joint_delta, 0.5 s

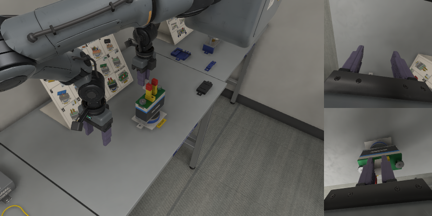R joints 72 7 -114 104 -69 -24 6, 285 -1 186, 0 0 -100, 1 -100 0, 19. L joints 71 67 -123 124 -49 -32 48, 243 312 173, 0 0 -100, 100 0 0, 65. Torso joints 647. Base. Camera -191 706 858, 34 -64 -69, -84 -54 8

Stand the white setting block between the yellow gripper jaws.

R495500498503499494510492 B500500500
